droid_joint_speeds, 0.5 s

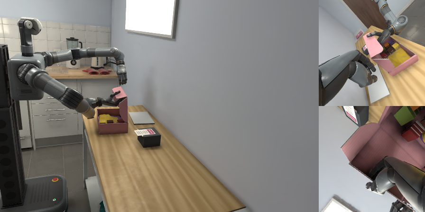R joints 56 59 -93 111 -45 -83 -58, 593 -152 1045, 68 -3 73, 73 -5 -68, 13, tips 17 30 123, 25 59 124, 6 60 124, -13 57 121. L joints 87 53 -69 76 123 -70 -54, 650 89 1065, 9 -1 -100, 3 100 0, 10, tips 17 -34 123, 25 -60 125, 6 -60 124, -14 -60 121. Torso joints 635. Base. Camera 253 -1598 1478, 38 87 -32, 92 -37 9

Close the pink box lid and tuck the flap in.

[0.08, 0.17, 0.10, 0.37, 0.51, 0.08, -0.27, 0.73, -0.001, -0.009, 0.001, 0.002, 0.014, -0.001, 0.000, 0.012, 0.001, -0.002, 0.021, 0.000, 0.01, -0.02, -0.02, -0.03, -0.01, 0.00, 0.09, 0.84, 0.000, 0.008, 0.000, 0.000, -0.003, 0.000, 0.000, -0.006, 0.000, 0.000, -0.006, 0.000, -0.001, 0.000, 0.000, 0.000]
